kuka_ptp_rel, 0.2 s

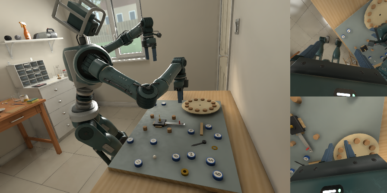R joints 47 47 -40 97 -117 108 -104, 471 -306 97, -1 -1 -100, 68 73 -2, 35. L joints 108 0 -81 77 -74 102 -99, 410 -76 324, 0 0 -100, 0 -100 0, 110. Torso joints 387. Base. Camera 30 -1015 453, 29 89 -36, 93 -35 -13

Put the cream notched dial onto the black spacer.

R: PTP_REL {A1 7.21, A2 -7.20, A3 -4.66, A4 -12.43, A5 -2.63, A6 -1.48, A7 -10.83}
